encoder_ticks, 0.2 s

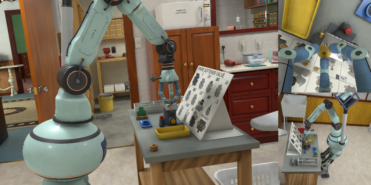R joints -18 17 116 -10 41 -58, 395 117 137, 0 -7 -100, 11 99 -7, 21, tips 0 -19 146, 16 9 146, -15 9 146. Torso joints 278. Base. Camera 100 -1171 449, 11 97 -19, 99 -13 -9
1839,2242,3366,1939,2516,1389,21,0,-19,146,16,9,146,-15,9,146,278,0,0,2048

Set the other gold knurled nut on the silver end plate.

1839,2242,3366,1940,2516,1390,5,0,-13,143,10,4,143,-10,4,143,278,0,0,2048
